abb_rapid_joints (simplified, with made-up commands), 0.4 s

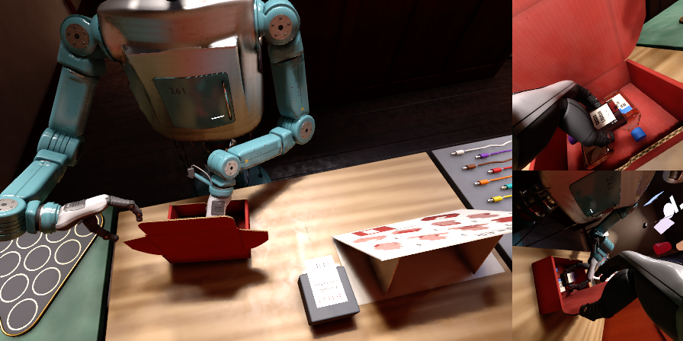R joints 43 29 -15 87 98 -100 -97, 478 -171 201, 19 49 -85, -54 78 33, 62, tips 15 8 124, 21 85 126, 4 85 125. L joints 23 13 -49 109 -2 -75 59, 439 7 45, 0 -26 -97, -100 0 0, 50, tips 15 -13 124, 21 -78 125, 4 -78 126. Torso joints 277. Base. Camera 766 171 808, -57 -2 -82, 5 100 -6
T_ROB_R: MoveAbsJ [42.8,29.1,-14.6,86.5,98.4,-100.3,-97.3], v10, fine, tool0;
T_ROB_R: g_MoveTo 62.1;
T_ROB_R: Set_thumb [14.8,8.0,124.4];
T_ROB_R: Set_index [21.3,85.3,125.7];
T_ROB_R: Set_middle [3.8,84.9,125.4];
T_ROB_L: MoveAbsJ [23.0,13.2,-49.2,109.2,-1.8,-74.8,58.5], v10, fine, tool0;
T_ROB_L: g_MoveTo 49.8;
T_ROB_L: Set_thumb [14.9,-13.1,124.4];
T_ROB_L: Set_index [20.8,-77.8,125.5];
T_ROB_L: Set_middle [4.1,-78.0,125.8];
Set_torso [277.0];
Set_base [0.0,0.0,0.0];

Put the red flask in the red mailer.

T_ROB_R: MoveAbsJ [48.9,26.8,-16.9,76.9,96.6,-101.5,-100.8], v100, fine, tool0;
T_ROB_R: g_MoveTo 62.5;
T_ROB_R: Set_thumb [14.8,8.4,124.4];
T_ROB_R: Set_index [21.3,85.7,125.7];
T_ROB_R: Set_middle [3.9,85.1,125.4];
T_ROB_L: MoveAbsJ [23.1,13.2,-49.1,109.7,-1.6,-75.5,58.4], v10, fine, tool0;
T_ROB_L: g_MoveTo 52.1;
T_ROB_L: Set_thumb [14.9,-12.0,124.4];
T_ROB_L: Set_index [20.9,-78.9,125.5];
T_ROB_L: Set_middle [4.1,-79.1,125.8];
Set_base [0.0,0.2,0.0];
